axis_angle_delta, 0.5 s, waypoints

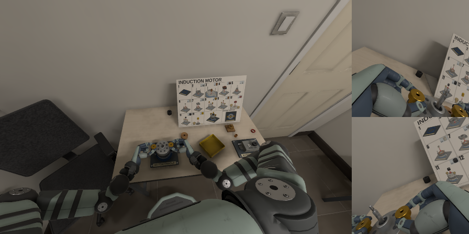R 383 -77 100, 41 89 -22, 91 -42 0, 9, tips 13 25 104, 13 55 105, 6 38 52, -8 36 47. L 400 14 99, 21 -95 -22, -98 -21 -1, 9, tips 14 -23 104, 14 -52 105, 5 -38 52, -8 -36 46. Base. Head -16 51. Camera 125 -23 646, 61 -18 -77, -28 -96 0

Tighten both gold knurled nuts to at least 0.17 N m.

right position: 0.0 0.1 0.0; rotation: -0.03 -0.10 -0.99 3.3; gripper: 0.0; thumb: 0.6 3.4 -1.7; index: 0.8 -3.7 -2.2; ring: 0.0 0.0 0.0
left position: 0.0 0.1 -0.1; rotation: 0.20 0.97 -0.09 0.1; gripper: 0.0; thumb: 0.4 -3.5 -1.8; index: 0.6 3.5 -2.0; middle: 0.0 0.0 0.1; ring: 0.0 0.0 0.0
base: 0.0 0.0 0.0
